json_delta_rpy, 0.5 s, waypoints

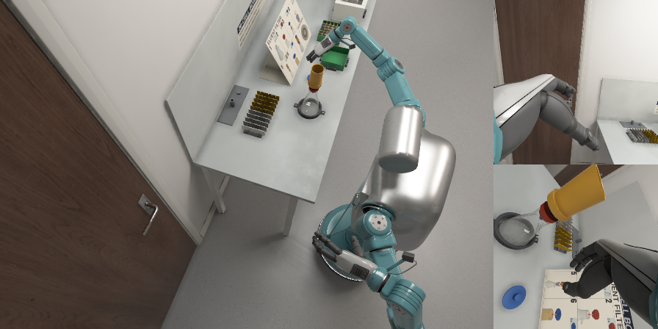R 602 -495 1020, 34 -19 -92, 51 86 1, 33, tips 15 23 124, 23 71 125, 7 71 125. L 205 405 1328, 57 -60 -56, -82 -45 -34, 96, tips 15 12 123, 21 -106 124, 4 -106 125. Base. Camera 279 706 2262, 25 -38 -89, -88 -47 -5

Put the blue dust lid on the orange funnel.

{"right": {"position": {"x": 6.6, "y": -55.9, "z": -149.3}, "rotation": {"roll": -0.6, "pitch": -0.1, "yaw": -1.0}, "grip": 0.39, "thumb": {"thumb_x": -0.7, "thumb_y": -2.3, "thumb_z": 0.8}, "index": {"index_x": 0.0, "index_y": 2.0, "index_z": 0.7}, "middle": {"middle_x": 0.0, "middle_y": 1.7, "middle_z": 1.0}}, "left": {"position": {"x": 0.0, "y": -0.1, "z": 0.0}}, "base": {"forward": 0.0, "left": 0.1, "turn_left": 0.0}}
